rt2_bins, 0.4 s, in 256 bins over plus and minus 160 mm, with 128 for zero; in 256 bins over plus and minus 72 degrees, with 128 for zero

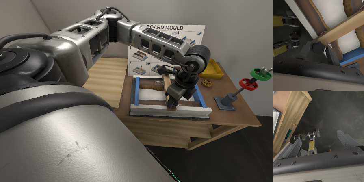R 371 -282 262, 0 0 -100, 0 -100 0, 110. L 373 112 111, 0 0 -100, 100 -6 0, 47. Base. Head 45 52. Camera 93 53 488, 43 44 -79, 71 -70 0

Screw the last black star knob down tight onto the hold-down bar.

0 128 128 128 128 128 128 0 128 128 128 128 128 51 251 128 128 128 128 128
